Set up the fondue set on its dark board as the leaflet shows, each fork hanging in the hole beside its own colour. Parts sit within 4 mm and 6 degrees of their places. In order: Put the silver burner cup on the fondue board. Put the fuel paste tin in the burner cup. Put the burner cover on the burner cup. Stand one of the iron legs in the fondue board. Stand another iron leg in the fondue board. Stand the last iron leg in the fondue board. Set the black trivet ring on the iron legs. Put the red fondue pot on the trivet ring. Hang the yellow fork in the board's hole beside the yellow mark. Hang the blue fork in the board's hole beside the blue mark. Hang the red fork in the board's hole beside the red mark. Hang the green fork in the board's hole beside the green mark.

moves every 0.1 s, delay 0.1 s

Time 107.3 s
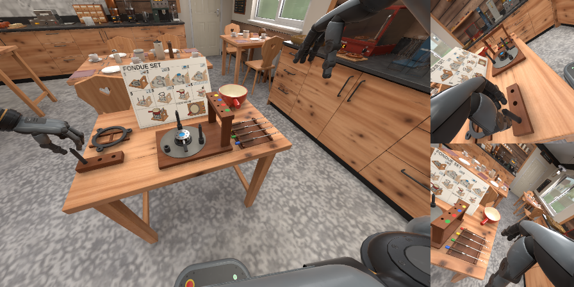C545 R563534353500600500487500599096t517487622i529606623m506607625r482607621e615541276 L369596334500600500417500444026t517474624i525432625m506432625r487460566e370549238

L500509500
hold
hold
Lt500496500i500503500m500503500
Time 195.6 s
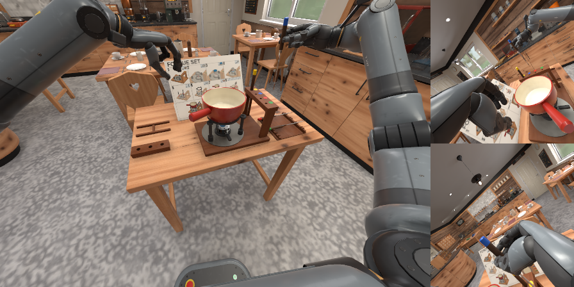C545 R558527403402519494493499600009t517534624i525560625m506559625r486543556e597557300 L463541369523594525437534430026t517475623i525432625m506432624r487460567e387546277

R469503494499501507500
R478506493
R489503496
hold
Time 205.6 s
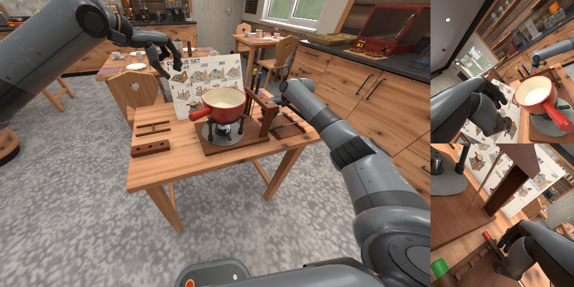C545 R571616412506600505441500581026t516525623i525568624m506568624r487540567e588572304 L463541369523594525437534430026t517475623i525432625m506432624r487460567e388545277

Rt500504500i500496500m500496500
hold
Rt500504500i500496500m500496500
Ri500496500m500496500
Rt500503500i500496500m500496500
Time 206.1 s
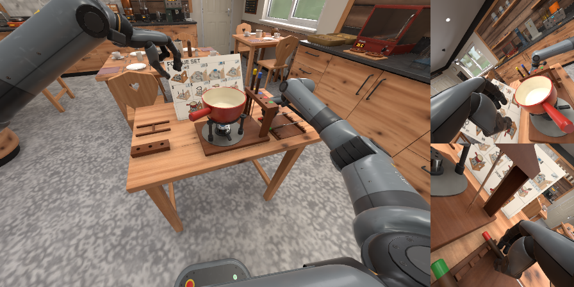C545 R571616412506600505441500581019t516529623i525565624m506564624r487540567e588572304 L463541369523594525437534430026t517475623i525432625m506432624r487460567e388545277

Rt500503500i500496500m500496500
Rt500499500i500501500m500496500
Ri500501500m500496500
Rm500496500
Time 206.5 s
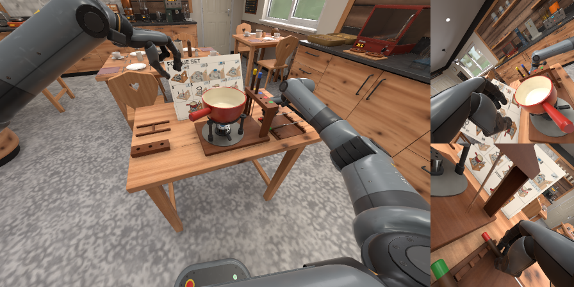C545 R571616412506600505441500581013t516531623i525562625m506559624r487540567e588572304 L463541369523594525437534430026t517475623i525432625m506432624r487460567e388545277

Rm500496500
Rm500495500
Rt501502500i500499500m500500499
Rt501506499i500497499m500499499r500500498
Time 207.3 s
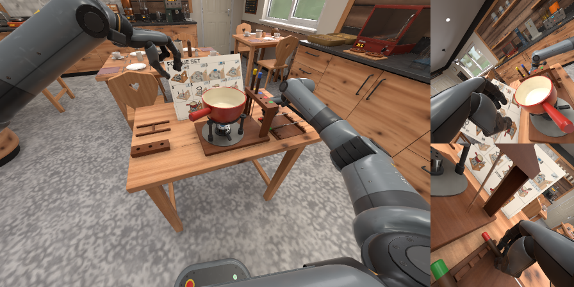C545 R571616412506600505441500581011t517531623i525562624m506556624r487540564e588572304 L463541369523594525437534430026t517475623i525432625m506432624r487460567e388545277

hold
R500498499r500501498
R500489499
R500476500
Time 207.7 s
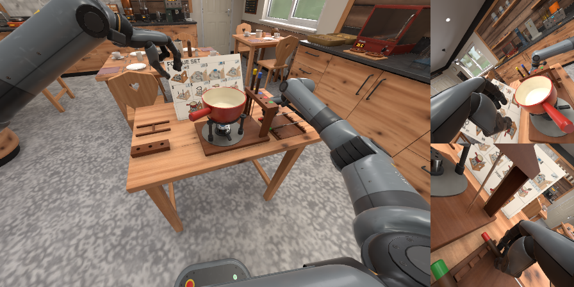C545 R571616412506600505441500581011t517531623i525562625m506555624r487540561e588572304 L463541369523594525437534430026t517475623i525432625m506432624r487460567e388545277

R500462500t500505499i500497499r500501499
R500453498e505479503
R500449496499500502500
R501447495499500503500
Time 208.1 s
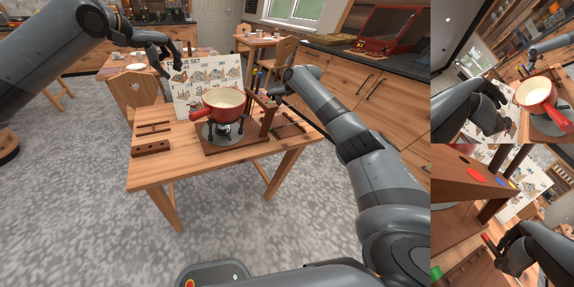C545 R571601412506600505441500581010t517531623i525561624m506555624r487542560e589566304 L463541369523594525437534430026t517475623i525432625m506432624r487460567e388545277

R501448492499500505500
R501449488498500507500
R502451483497500510500
R503453479496500513500
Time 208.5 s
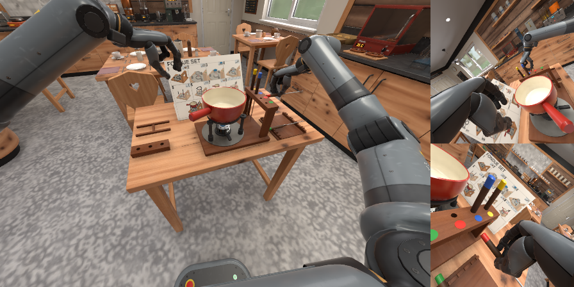C545 R571579409499600503441497581010t516531623i525561624m506555624r487542560e591558305 L463541369523594525437534430026t517475623i525432625m506432624r487460567e388545277

R504461476495500515500t500505499m500497499r500500499
R503467474495500517500t500506499
R503475473494501518500t501507498i500497499r500500498e519498485
R504481474494501518500r500501498e519502483
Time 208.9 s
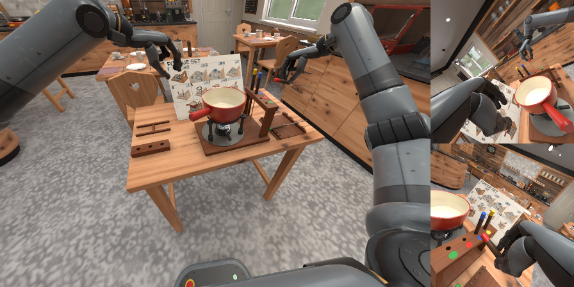C545 R572560398477597497443489581010t516532623i525561624m506555624r487542559e596554301 L463541369523594525437534430026t517475623i525432625m506432624r487460567e388546277

R503484476494500518500t501507498m500495498
R501485479494500518500
R499485483494501518500
R499485487495501517500
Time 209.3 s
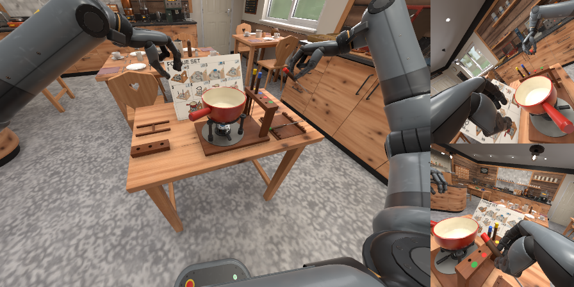C545 R572552387452587489448481583009t516532623i525560624m506555624r486543557e603555295 L463541369523594525437534430026t517475623i525432625m506432624r487460567e387545277

R497485491495500517500
R496485494495500517500
R494485498494500518500
R493486501494501518500
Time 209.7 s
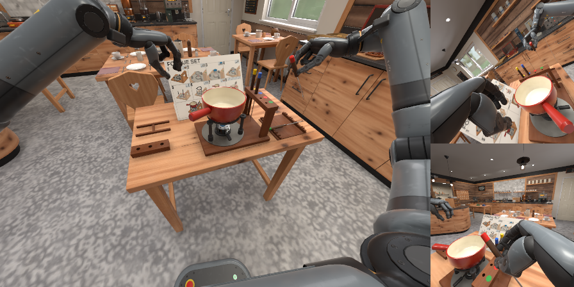C545 R570545383431571484454475585009t516532623i525560624m506555624r486543557e605558293 L463541369523594525437534430026t517475623i525432625m506432624r487460567e388545277

R492486505495501518500
R491485508495501517500
R489485511495500517500
R488486513495500517500
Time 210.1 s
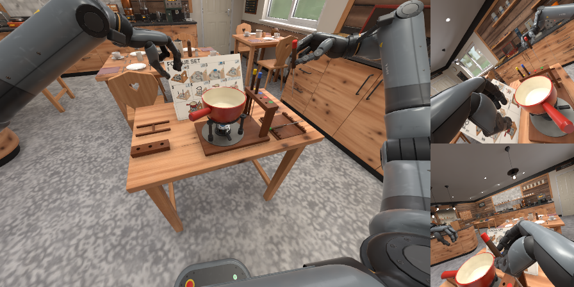C545 R566537385415548480463471588009t516532623i525560624m506555624r486543557e602561295 L463541369523594525437534430026t517475623i525432625m506432624r487460567e387545277

R485487512495501518500
R483487511495501518500
R479490509495501516500
R475493507496501514500
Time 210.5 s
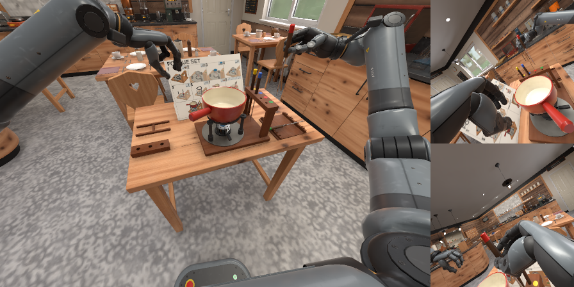C545 R559531390405522478471469591009t516532623i525560624m506555624r486543557e598565298 L463541369523594525437534430026t517475623i525432625m506432624r487460567e388545277

R476498502497500510500e498514497
R481503497
R490503496500501501500
hold
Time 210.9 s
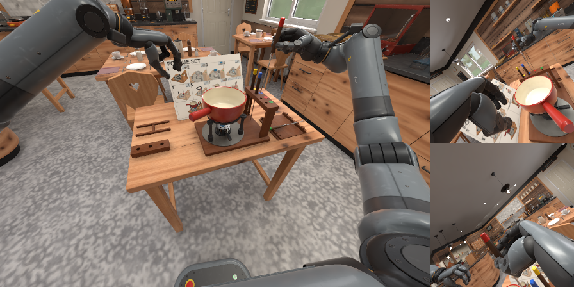C545 R549529391403507477476469592009t516532623i525560624m506555624r486543557e596570298 L463541369523594525437534430026t517475623i525432625m506432624r487460567e388545277

R500500500500500500500
hold
R499500500
hold
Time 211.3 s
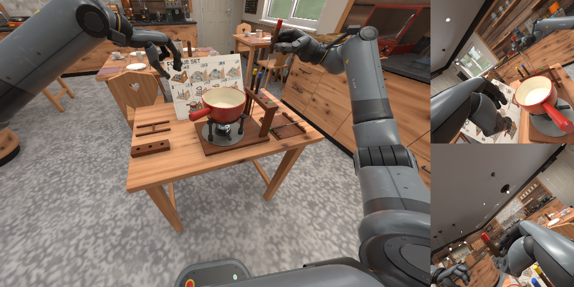C545 R549529391403507478477469592009t516532623i525560624m506555624r486543557e596571298 L463541369523594525437534430026t517475623i525432625m506432624r487460567e388545277

hold
hold
R502502496
R504504493
R504503495
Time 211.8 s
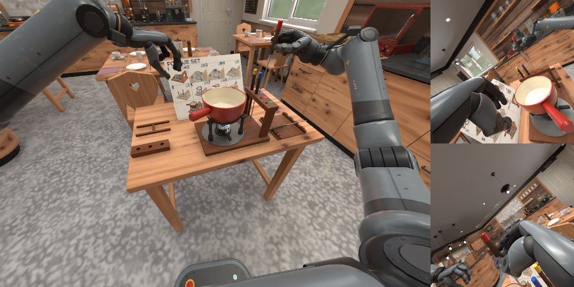C545 R549530390403507478477469592009t516532623i525560624m506555624r486543557e597572297 L463541369523594525437534430026t517475623i525432625m506432624r487460567e388545277

hold
hold
hold
hold
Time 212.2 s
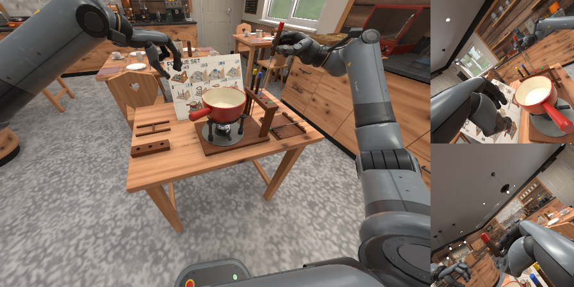C545 R550531389403507478477469592009t516532623i525560624m506555624r486543557e598573296 L463541369523594525437534430026t517475623i525432625m506432624r487460567e388545277

hold
R502501499
R503504499
R503506499
R501507499
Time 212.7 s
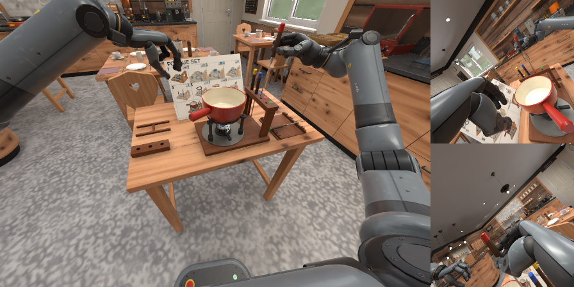C545 R551532389403507478477469592009t516532623i525560624m506555624r486543557e598573296 L463541369523594525437534430026t517475623i525432625m506432624r487460567e388545277

R500507500
R499508501
Rt498507498r500500499
R500503501t500504499i500498500m500498499
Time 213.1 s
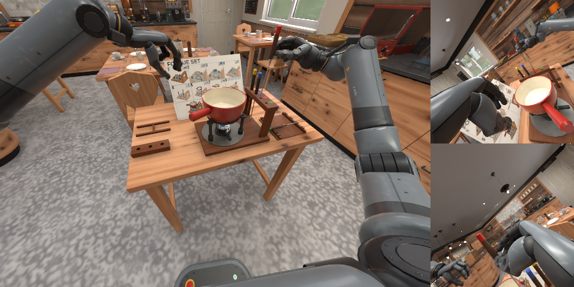C545 R551535389403507478477469592002t517536622i525558623m506552623r486543557e598575295 L463541369523594525437534430026t517475623i525432625m506432624r487460567e388545277

hold
Rt500496502i500502501m500501502r500497510
Rt500499502i500498501m500500502
hold
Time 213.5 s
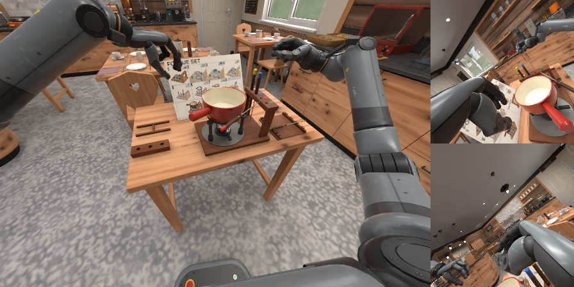C545 R551535389403507478477469592002t517537622i525558624m506551624r487541561e598575295 L463541369523594525437534430026t517475623i525432625m506432624r487460567e388545277

Rt500503501i500496500
Rt500504500i499495500
Rt500505500i500495500
Rt500503499i500499499m500499499
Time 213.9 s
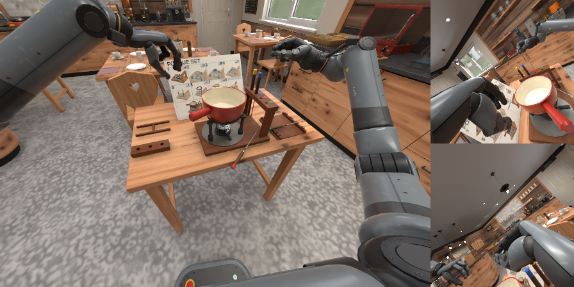C545 R551535389403507478477469592000t517539624i524554625m506551625r487540566e598575295 L463541369523594525437534430026t517475623i525432625m506432624r487460567e388545277

Rt501506498i500497498m500497498r500501498
Rt501507497i500497498r500500497
Rt501503499i500498500m500499500
Rm500499500r500500497
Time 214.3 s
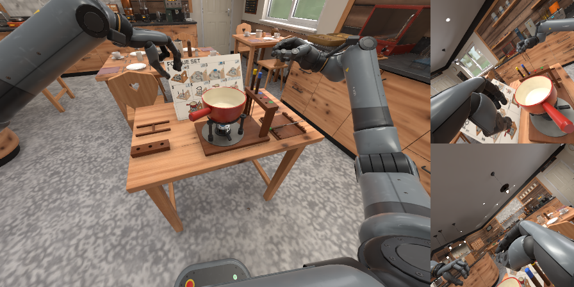C545 R551535389403507478477469592000t517542623i524553624m506550624r487540564e598575295 L463541369523594525437534430026t517475623i525432625m506432624r487460567e388545277

hold
Rr500501498
hold
hold
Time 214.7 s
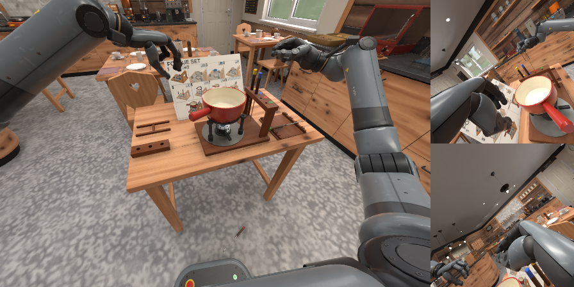C545 R551535389403507478477469592000t517541623i524553625m506550624r487541562e598575295 L463541369523594525437534430026t517475623i525432625m506432624r487460567e388545277

hold
hold
hold
hold
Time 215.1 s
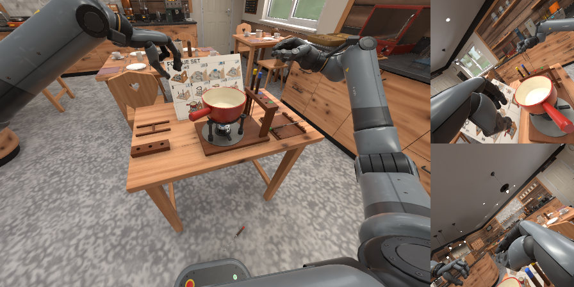C545 R551535389403507478477469592000t517541623i524553625m506550624r487541561e598575295 L463541369523594525437534430026t517475623i525432625m506432624r487460567e388545277

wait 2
Rt500502500i500501500m500499499
Rt499492502i501513503m500495495
Rt500475504i503530504m500488477r500500501
Rt497459501i504542501m500490461r500499503
Rt501457498i504535498m500499458r500499505
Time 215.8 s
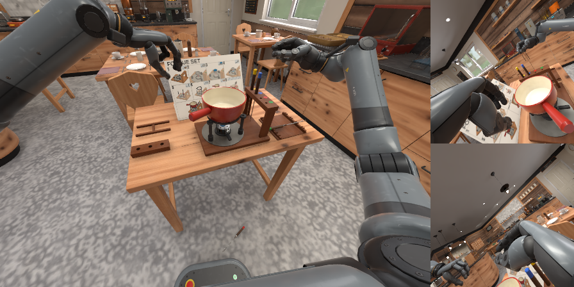C545 R551535389403507478477469592005t516533625i525565628m506545618r487541562e598575295 L463541369523594525437534430026t517475623i525432625m506432624r487460567e388545277

Rt501468495i502522496
Rt501481496i501513497
Rm500502497
Rt500496499
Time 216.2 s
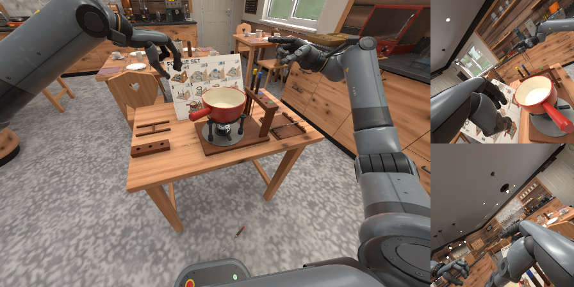C545 R551535389403507478477469592065t517491623i528600626m506543576r487540566e598575295 L463541369523594525437534430026t517475623i525432625m506432624r487460567e388545277

hold
hold
R505500494500501496500t500503501i499493501 L490500497500499500500
R512501487500502491500t500508502i499487501 L478499494500498500500
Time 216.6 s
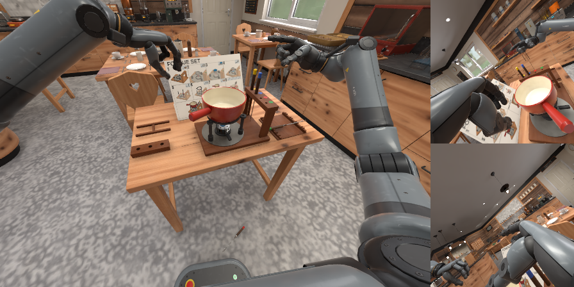C545 R551535389403507478477469592071t517487622i529605624m506544575r487540566e598575295 L463541369523594525437534430026t517475623i525432625m506432624r487460567e388545277

R518501479500503487500t500512502i499485499 L466498490500497500500
R522501475500504484500i499487494 L457499487500496500500
R524501473501504482500t500510499i499487487 L453499487500495500500
R523502473500503482500t500510493i499488486 L453499488500495500500
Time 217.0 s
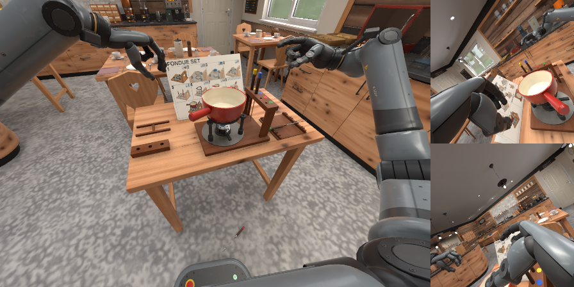C545 R558536381405524483476473593052t517497624i527588623m506544575r487540566e607572287 L449541365522594527440535428026t517475623i525432625m506432624r487460567e381546268

R524502474500503482500t500511489i499490490 L453499488499495500500e486493469
R524503474500504482500t500512485i499490496 L452499487499495500500e488491469
R524503473500504482500t500511489i499491499 L452498487500495501500e490492469
R523503473500504482500t500511494i499495500 L452499487500495501500
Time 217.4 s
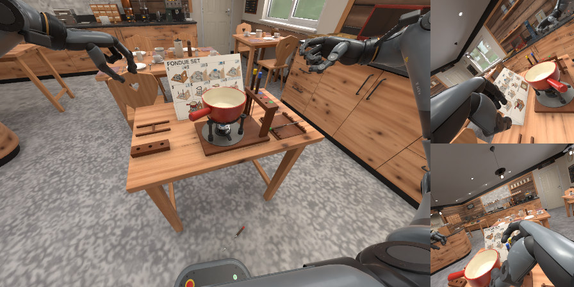C545 R569538370414550488476480595032t517511614i526574609m506544575r487540566e616565275 L428540359520594528446535423026t517475623i525432625m506432624r487460567e375544254

R523503474500503481500t500510498i500497500e512482473 L452499487500495500500
R522505474500503481500t500501499i500497499m500500499e510485473 L452499488499495500500
R522508474500504482500t500499500i500499500m500499500 L452499488499496500500
R522511474500504482500t500501500 L452500487500496500500
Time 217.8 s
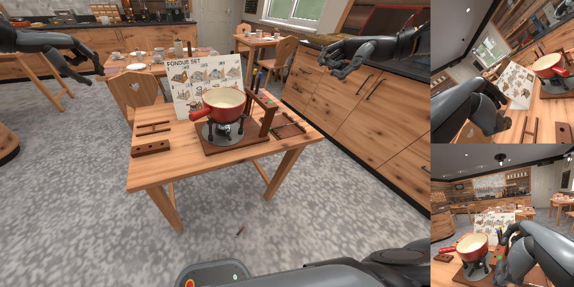C545 R580541358431572493477486596017t517522608i526568609m506544575r487540566e622558262 L407540354518594530452535419026t517475623i525432625m506432624r487460567e372540241

R521515474500503482500t500503500 L452499487500495501500
R520518475500503482500t500505500 L453499488499495501500
R520524476500504482500t500501499i500498499m500500499 L455499489499495500500
R519531477499504482500t500502500i500501500m500501500 L459499490500495500500
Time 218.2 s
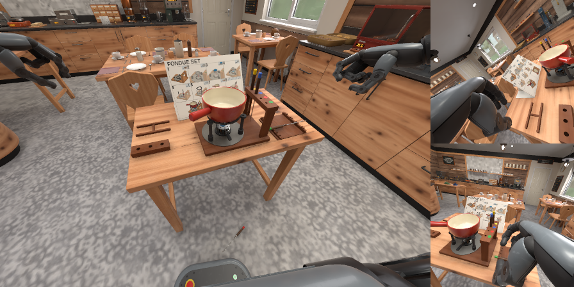C545 R590547347452588498480492598016t517523608i526567609m506543575r487540566e624562253 L386539348516594531458534416026t517475623i525432625m506432624r487460567e372536233

R516539478499503483500 L468499491
R513545480500503484500t500501500i500501500 L479500494500498501500
R509550485500503487500e496523470 L489500498
R506552489500502490500e494521471
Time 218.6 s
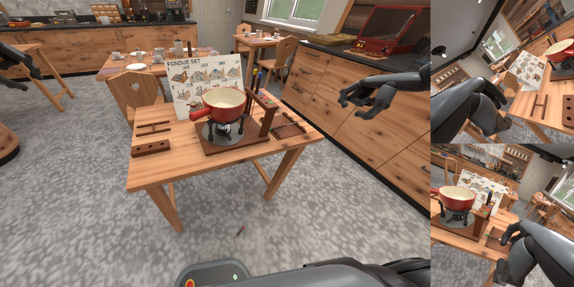C545 R598564337476597500484496599014t517525608i526568609m506544575r487540566e623572243 L372539345514594532462535414026t517475623i525432625m506432624r487460567e372534230

R502553493499501493500 L500500500
R499554496499501495500
R497554497500501496500
R496553498500501496500
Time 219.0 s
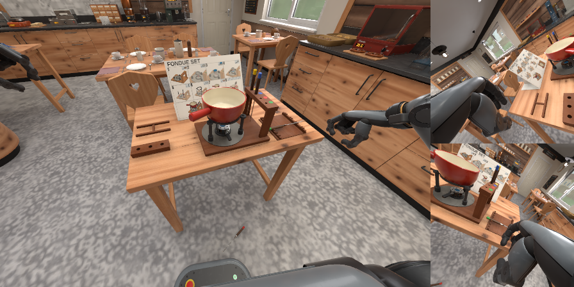C545 R600587334488599499486499599014t517525607i526568609m506544575r487540566e620581231 L370539345514594531462534414026t517475623i525432625m506432624r487460567e372534229

R494553497500500496500
R491552497501499496500
R488552497501499497500
R486552496500498497500
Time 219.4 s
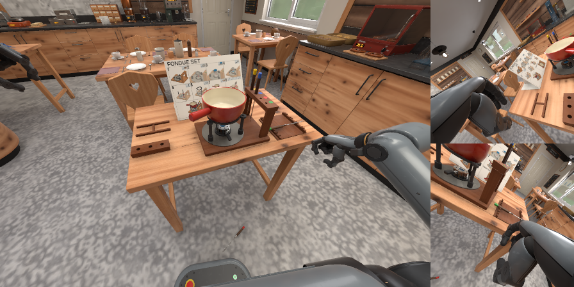C545 R597611332494600500486499599014t517525607i526568609m506544575r487540566e616587223 L370539345514594531462534414026t517475623i525432625m506432624r487460567e372534229

R483550496500497497500
R480549496500497498500
R477549495500496499500
R475546495501495499500
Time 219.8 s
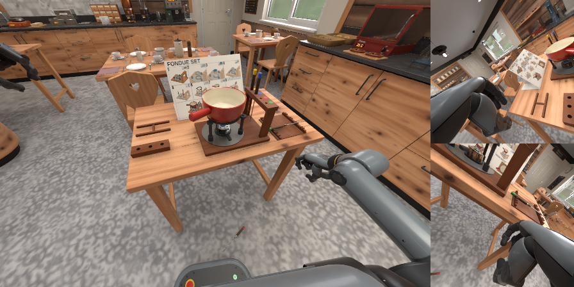C545 R590633331498600499482500598014t517525607i526568609m506544575r487540566e612593220 L371539345514594531462534414026t517475623i525432625m506432624r487460567e372534229

R472544495501494499500
R469543494500493499500
R466541494500492499500
R465540494500492500500
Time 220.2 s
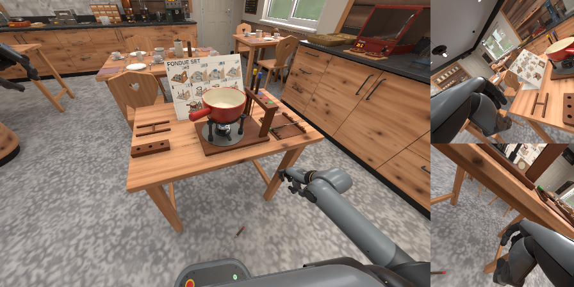C545 R577653328500600500473500596014t517525607i526568609m506544575r487540566e607599219 L371539345513594531462534414026t517475623i525432625m506432624r487460567e372534229

R464538494500492500500
R463537494501492500500
R464536495501492500500
R467534495500492500500
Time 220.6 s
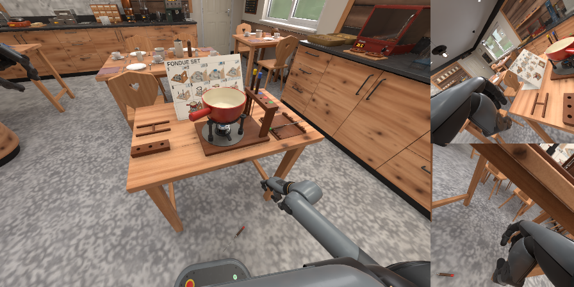C545 R561671326500600500462500592014t517525607i526568609m506544575r487540566e601607221 L371539345513594531462534414026t517475623i525432625m506432624r487460567e372534229

R475526495500494500500
R483517497500496501500
R491508498
R498502499
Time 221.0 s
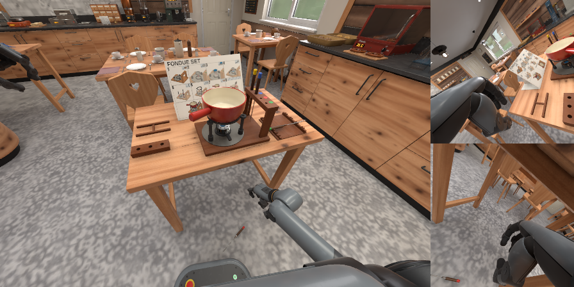C545 R550682324500600500453500588014t517525607i526568609m506544575r487540566e595612224 L371539345514594531462534414026t517475623i525432625m506432624r487460567e372534229

hold
R500500500
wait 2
L501500500
hold
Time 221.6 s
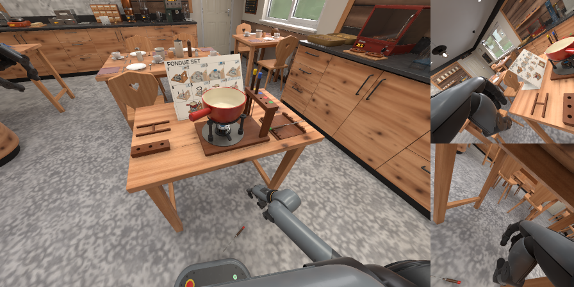C545 R549683323500600500453500588014t517525607i526568609m506544575r487540566e595613224 L371539345514594531462534414026t517475623i525432625m506432624r487460567e372534229

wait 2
L500501500
R500503500e501503500 L500503500e501501500
R500507500e501507500 L500506500e501505500
R500510500e500510500 L500509500e500510500
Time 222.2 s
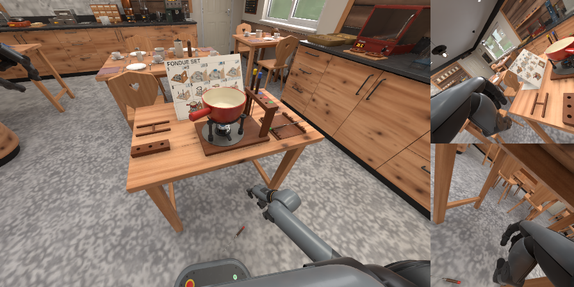C545 R549683324500600500453500588014t517525607i526568609m506544575r487540566e595612224 L371540345514594531462534414026t517475623i525432625m506432624r487460567e372534229

R500512500e500513500 L500512500e500513500
R500515500e500516500 L500516500e500516501
R500518500e500519500 L501518500e500519500
R500521500e500521500 L501521500e500521500
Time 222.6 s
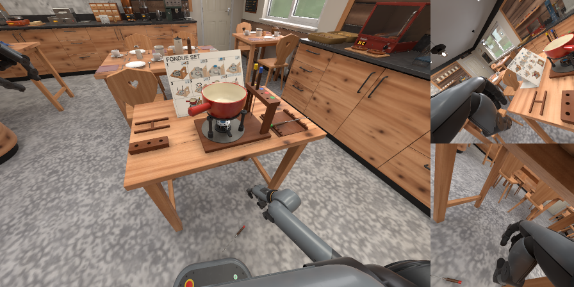C545 R549683324500600500453500588014t517525607i526568609m506544575r487540566e595612224 L371539345513594531462534414026t517475623i525432625m506432624r487460567e372534229

R500524500e499522500 L500524500e500521499
R500526500e498522501 L500526500e500520498
R500523500e499521500 L500523500e500519499
R500520500e500520500 L500521500e500520500
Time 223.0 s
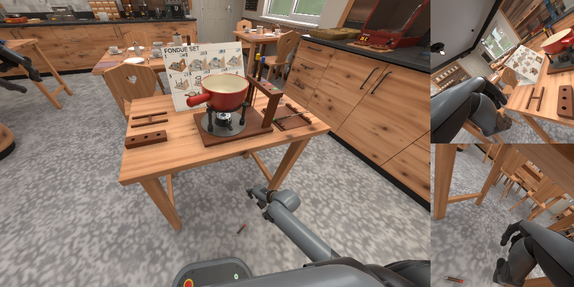C545 R549684324500600500453500588014t517525607i526568609m506544575r487540566e595613224 L371541345514594532462534414026t517475623i525432625m506432624r487460567e372534229

R501520500e500520500 L500520500e500520500
R500520500e500520500 L500520500e500520500
R500521500e500520500 L500520500e500520500
R500519500e500520500 L500519499e500520500
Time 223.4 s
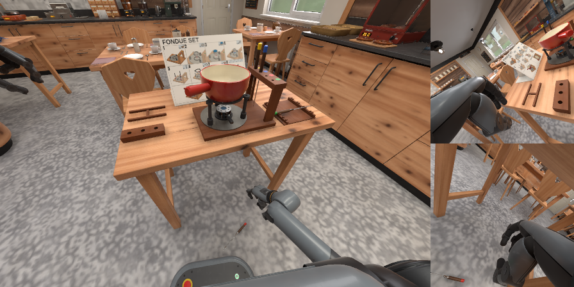C545 R549685324500600500453500588014t517525607i526568609m506544575r487540566e595613224 L371541345514594531462534414026t517475623i525432625m506432624r487460567e372533229

R500519500e500520500 L500519499e500520500
R500520500e500520500 L500519500e500520500
R500519500e500520500 L500519500e500520501
R500520500e500520500 L500521500e500520500
